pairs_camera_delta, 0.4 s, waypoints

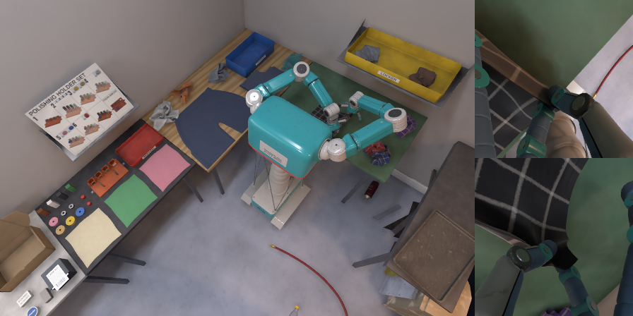R 756 -306 1729, 26 18 95, 78 -62 -9, 0, tips 0 -6 124, 75 0 122, 0 6 124, -76 0 122. L 612 -149 1666, 32 59 74, 69 39 -61, 0, tips 0 2 124, 83 0 119, 0 -6 128, -75 0 122. Base. Camera 2350, -8 -45 -89

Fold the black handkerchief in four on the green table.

R: position x=+3 y=-10 z=-29 rotation rx=+5.0 ry=+3.0 rz=+2.1 thumb thumb_x=+0 thumb_y=+15 thumb_z=-9 index index_x=+0 index_y=+0 index_z=+0 middle middle_x=+0 middle_y=-19 middle_z=-12 ring ring_x=+0 ring_y=+0 ring_z=+0 | L: position x=+4 y=-10 z=-30 rotation rx=-0.1 ry=+0.2 rz=-0.1 thumb thumb_x=+0 thumb_y=-15 thumb_z=-10 index index_x=+2 index_y=+0 index_z=-1 middle middle_x=+0 middle_y=+26 middle_z=-15 ring ring_x=+0 ring_y=+0 ring_z=+0 | base forward=+0 left=+0 turn_left=+0.0
